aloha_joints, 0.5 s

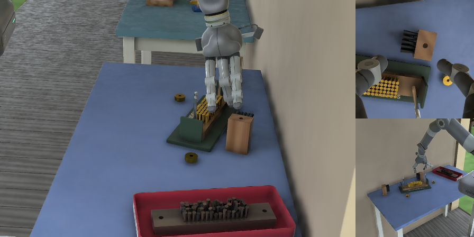R joints -17 46 -22 96 6 31 93, 711 -38 149, 25 -15 -96, -33 -94 7, 76, tips 0 -54 176, 30 124 158, 0 45 178, -30 125 157. Torso joints 850. Camera 414 -1291 729, 11 88 -46, 99 -11 4
[-0.292, 0.804, -0.383, 1.672, 0.099, 0.536, 1.616, 0.50, 0.000, -0.054, 0.176, 0.030, 0.124, 0.158, 0.000, 0.045, 0.178, -0.030, 0.125, 0.157, 0.850]

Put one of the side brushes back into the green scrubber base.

[-0.312, 0.841, -0.416, 1.679, 0.178, 0.462, 1.742, 0.50, 0.000, -0.051, 0.176, 0.030, 0.126, 0.156, 0.000, 0.048, 0.179, -0.030, 0.123, 0.158, 0.850]
